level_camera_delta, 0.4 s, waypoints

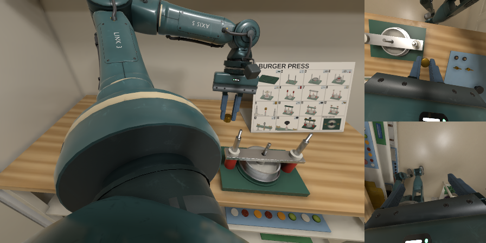R 350 220 -269, 0 100 0, 30 0 -95, 110. L 136 277 364, -5 96 -29, -99 0 17, 21. Base. Head 72 39. Camera 483, 0 64 77, 100 0 0

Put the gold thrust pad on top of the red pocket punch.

R500500500500500500500 L591489463500535499480
